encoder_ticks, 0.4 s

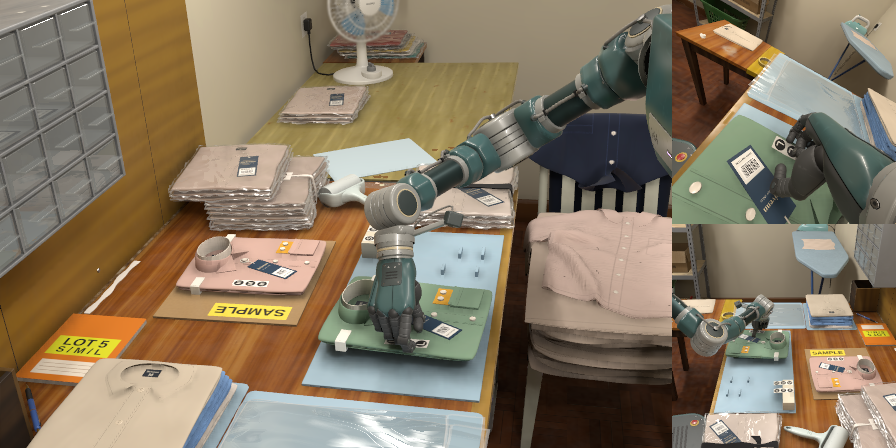R joints 47 29 -66 89 80 -62 -28, 468 34 40, -21 2 -98, 22 97 -3, 20, tips 16 23 107, 17 73 107, 6 43 74, -10 40 66, -22 39 59. Torso joints 732. Base. Camera 464 1166 796, 9 -90 -43, -100 -7 -7
2579,2381,1299,3061,2957,1344,1731,20,16,23,107,17,73,107,6,43,74,-10,40,66,-22,39,59,732,0,0,2048

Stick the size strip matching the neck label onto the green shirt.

2580,2376,1297,3056,2955,1344,1731,19,17,24,106,17,73,107,6,43,71,-10,40,64,-21,39,57,732,0,0,2048
